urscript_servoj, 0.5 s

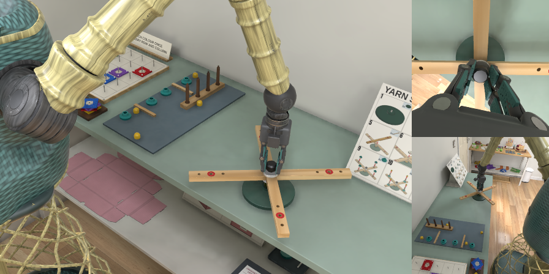R joints 136 10 -12 114 3 -21 121, 650 -386 116, 1 0 -100, 65 -76 0, 30. Torso joints 688. Base. Camera -237 -1224 1109, 49 63 -60, 80 -60 2
servoj([2.3817, 0.1808, -0.2075, 1.9888, 0.0477, -0.3699, 2.1151])
rq_move(188)
set_torso([0.688])
set_base([0.000, 0.000, 0.0000])

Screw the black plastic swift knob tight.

servoj([2.3737, 0.1523, -0.2264, 1.9867, 0.1349, -0.3781, 2.2108])
rq_move(153)
set_base([0.000, 0.000, -0.0004])
